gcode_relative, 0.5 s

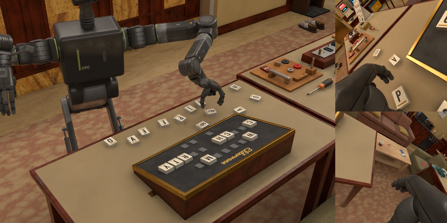R 366 -359 217, -1 0 -100, 99 -15 0, 96, tips 15 -12 123, 21 106 124, 4 106 125, -13 107 122, -28 104 102. L 413 441 55, 1 0 -100, 0 -100 0, 66, tips 15 -6 124, 24 -87 125, 7 -88 125, -10 -41 66, -21 -39 59. Base. Camera 1721 -274 996, -78 30 -55, 36 93 0

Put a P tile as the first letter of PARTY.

T2 G91 G1 X-2.1 Y1.7 Z-6.7 A0.1 B0.0 C0.3 S66.7
